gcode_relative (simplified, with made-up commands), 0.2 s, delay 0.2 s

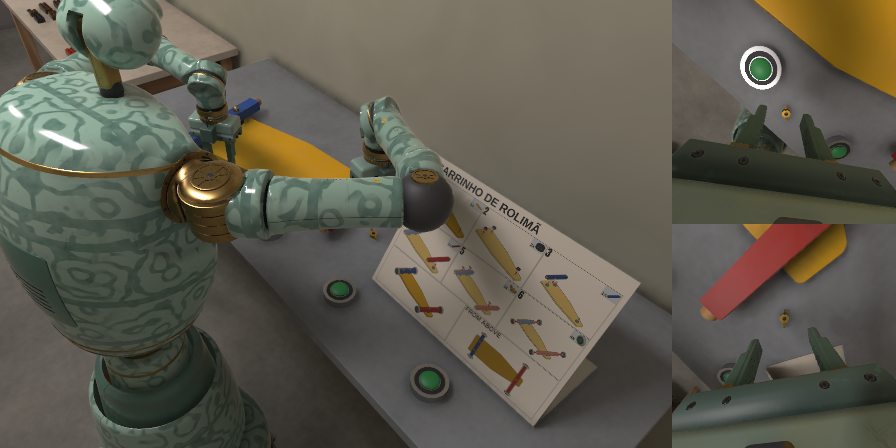R 474 -286 903, 0 0 -100, 93 -37 0, 62. L 372 101 903, 0 0 -100, 38 -93 0, 46. Base. Camera -288 -768 1648, 59 46 -67, 62 -79 1

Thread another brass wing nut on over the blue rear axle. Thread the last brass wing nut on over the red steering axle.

T2 G91 G1 X-6.6 Y-5.5 Z-0.1 A-0.2 B0.2 C5.1 S45.7
